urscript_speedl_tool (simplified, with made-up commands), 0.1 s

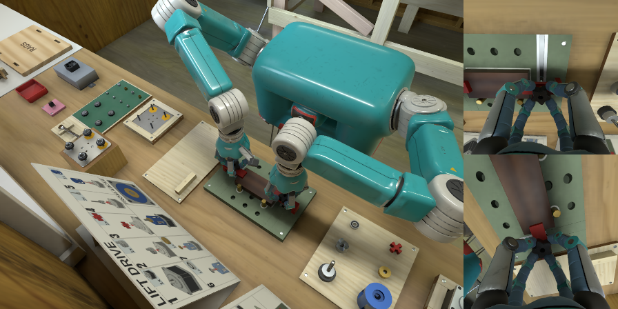R -40 673 478, 0 100 1, -98 0 18, 20, tips 0 -17 123, 24 0 124, 0 16 121, -13 0 121. L 86 671 374, -1 100 0, 99 1 13, 28, tips 0 20 124, 21 0 124, 0 -22 124, -20 0 123. Base. Camera 735, -6 79 60, 100 7 0

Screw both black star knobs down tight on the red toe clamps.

right: speedl(in_tool([-0.001, 0.002, 0.003, 0.00, 0.00, 0.00]), a=5)
right: rq_move(246)
right: set_thumb([0.000, 0.000, 0.000])
right: set_index([0.000, 0.000, 0.000])
right: set_middle([0.000, 0.000, 0.000])
right: set_ring([0.000, 0.000, 0.000])
left: speedl(in_tool([-0.004, 0.006, 0.007, 0.00, 0.00, 0.00]), a=5)
left: rq_move(226)
left: set_thumb([0.000, 0.021, -0.004])
left: set_index([0.020, 0.000, -0.004])
left: set_middle([0.000, -0.021, -0.001])
left: set_ring([0.014, 0.000, 0.001])
set_base([0.000, 0.000, 0.00])
